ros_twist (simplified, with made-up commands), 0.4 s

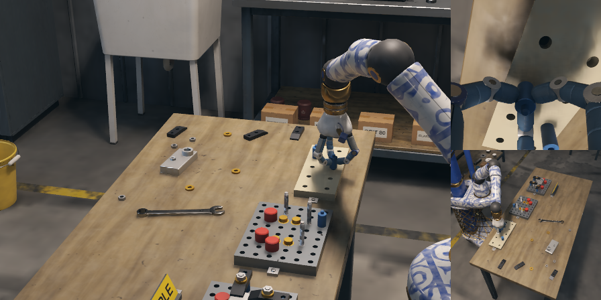R 329 -441 38, -1 0 -100, 91 -41 0, 15, tips 0 -16 132, 14 7 132, -13 7 132. Base. Camera 597 1322 944, 1 -90 -44, -100 0 -2

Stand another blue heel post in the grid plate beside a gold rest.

twist: {linear: {x: 0.009, y: 0.030, z: 0.118}, angular: {x: 0.00, y: 0.00, z: 0.04}}
gripper: {position: 0.000}
thumb: {thumb_x: 0.000, thumb_y: 0.002, thumb_z: -0.002}
index: {index_x: -0.005, index_y: -0.003, index_z: -0.003}
middle: {middle_x: 0.004, middle_y: -0.005, middle_z: -0.004}
cmd_vel: {linear: {x: 0.000, y: 0.000}, angular: {z: 0.000}}
